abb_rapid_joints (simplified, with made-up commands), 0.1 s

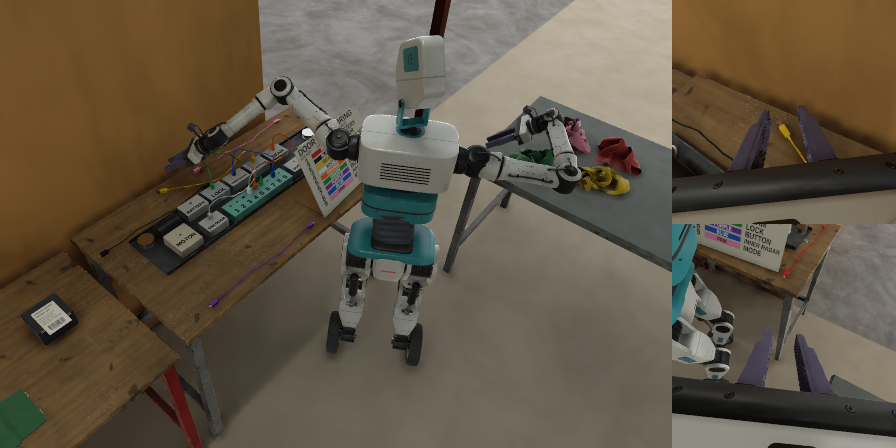R joints 110 98 -101 104 -43 83 107, 363 -344 223, 14 75 -65, 98 -18 0, 31. L joints 112 46 104 88 138 28 -86, 70 909 137, -7 81 -59, 100 8 -1, 39. Torso joints 376. Base. Camera -1443 93 1496, 69 7 -72, 14 -99 5
T_ROB_R: MoveAbsJ [109.8,97.7,-101.4,103.9,-43.1,83.1,107.3], v10, fine, tool0;
T_ROB_R: g_MoveTo 31.0;
T_ROB_L: MoveAbsJ [112.5,46.4,103.9,88.2,138.5,28.5,-86.0], v10, fine, tool0;
T_ROB_L: g_MoveTo 38.9;
Set_torso [375.9];
Set_base [0.0,0.0,0.0];

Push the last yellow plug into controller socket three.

T_ROB_R: MoveAbsJ [109.8,97.8,-101.4,103.9,-43.1,83.1,107.3], v10, fine, tool0;
T_ROB_L: MoveAbsJ [102.5,50.3,111.7,86.8,148.8,33.3,-92.8], v400, fine, tool0;
